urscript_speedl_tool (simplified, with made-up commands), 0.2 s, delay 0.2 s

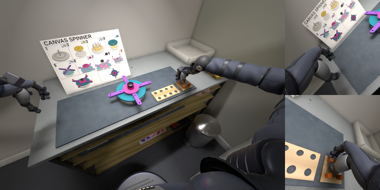R 248 466 552, 0 100 0, -24 0 97, 9, tips 15 33 124, 24 58 125, 6 57 126, -10 40 66, -22 39 59. L -387 321 253, 0 100 0, 20 0 -98, 49, tips 15 -15 125, 24 -79 125, 7 -79 126, -10 -41 66, -21 -39 59. Base. Camera 1356, 0 74 68, 100 0 0

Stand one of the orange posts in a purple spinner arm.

right: speedl(in_tool([0.001, -0.004, -0.001, 0.00, 0.00, 0.00]), a=5)
right: rq_move(255)
right: set_thumb([0.004, 0.045, -0.012])
right: set_index([-0.003, -0.003, -0.008])
right: set_middle([0.000, -0.024, -0.008])
right: set_ring([0.000, 0.000, -0.013])
right: set_little([0.004, 0.003, -0.010])
left: speedl(in_tool([0.000, 0.000, 0.000, 0.00, 0.00, 0.00]), a=5)
left: rq_move(124)
left: set_thumb([0.000, 0.000, 0.000])
left: set_index([0.000, 0.000, 0.000])
left: set_middle([0.000, 0.000, 0.000])
left: set_ring([0.000, 0.000, 0.000])
left: set_little([0.000, 0.000, 0.000])
set_base([0.000, 0.000, 0.00])
